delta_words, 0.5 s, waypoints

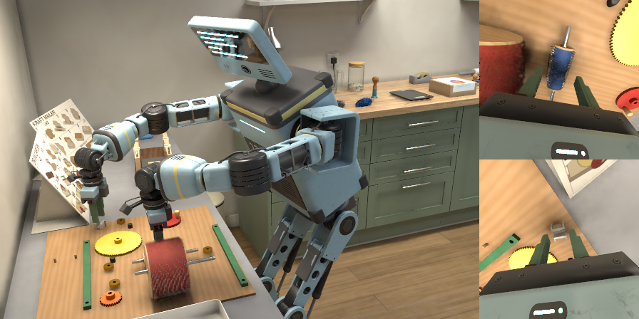R -509 744 1443, 0 100 0, 12 0 99, 38. L -262 718 1210, 0 100 0, -29 0 96, 62. Base. Camera 1620, -1 36 93, 100 4 0

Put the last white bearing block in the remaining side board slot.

R right 1 down 33 near 1 L right 1 down 41 near 1 tipaway 0 B500500500
